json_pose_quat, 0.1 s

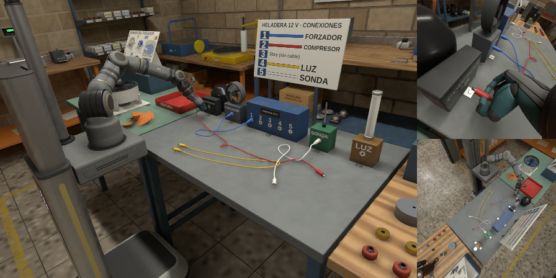R 607 57 37, 38 18 -91, -4 -98 -21, 3, tips 16 27 90, 16 48 92, 6 38 53. Base. Camera -271 -1021 573, 57 68 -46, 73 -67 -9
{"arm": {"position": [0.607, 0.057, 0.037], "rotation": [0.099, -0.976, 0.041, -0.192], "gripper": 0.003, "thumb": [0.016, 0.027, 0.090], "index": [0.016, 0.048, 0.092], "middle": [0.006, 0.038, 0.053]}, "base": [0.000, 0.000, 0.000]}

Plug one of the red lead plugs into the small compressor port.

{"arm": {"gripper": 0.000, "thumb": [0.016, 0.031, 0.089], "index": [0.016, 0.044, 0.090]}}
